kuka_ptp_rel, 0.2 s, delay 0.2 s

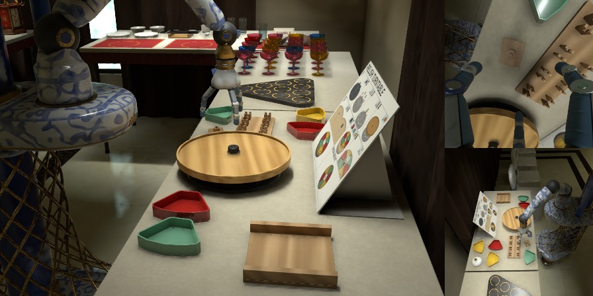R joints -51 49 -20 99 25 37 15, 447 282 81, 0 -1 -100, 100 5 0, 134, tips 0 -75 147, 64 37 147, -64 38 147. Torso joints 576. Base. Camera 682 -1132 574, -16 91 -39, 99 16 -2

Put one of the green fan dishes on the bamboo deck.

PTP_REL {A1 0.53, A2 1.32, A3 4.59, A4 -3.95, A5 -5.89, A6 1.20, A7 -12.45}
GRIP(133.9)
